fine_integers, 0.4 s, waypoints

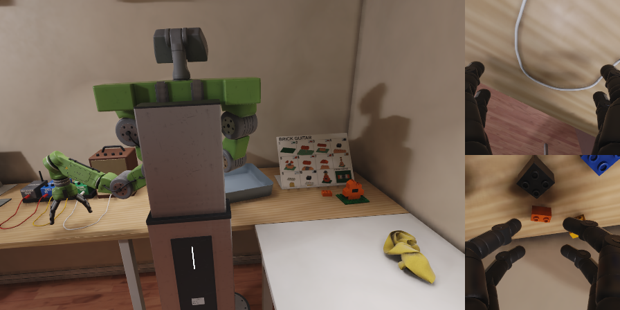R 594 113 74, 48 -10 -87, 21 98 0, 46, tips 18 -31 147, 18 31 147, -18 30 146, -18 -30 146. L 155 568 63, 0 0 -100, 51 -86 0, 126, tips 18 74 147, 18 -74 147, -18 -74 147, -18 74 147. Base. Camera -912 -101 673, 94 -6 -33, -8 -100 -4
59390,11287,7351,2847,26178,-713,4624,1829,-3109,14666,1842,3115,14660,-1842,3043,14616,-1842,-3014,14617,15498,56819,6341,-30294,-8302,51,12610,1842,7400,14657,1842,-7406,14654,-1842,-7407,14654,-1842,7408,14654,0,0,0

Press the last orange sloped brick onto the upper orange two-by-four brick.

63646,9803,5075,5639,28373,-674,4632,1829,-3107,14664,1842,3144,14660,-1842,3026,14606,-1842,-3038,14622,15564,56838,6320,-30292,-8303,56,12610,1842,7402,14657,1842,-7410,14652,-1842,-7410,14652,-1842,7410,14653,6,1,1
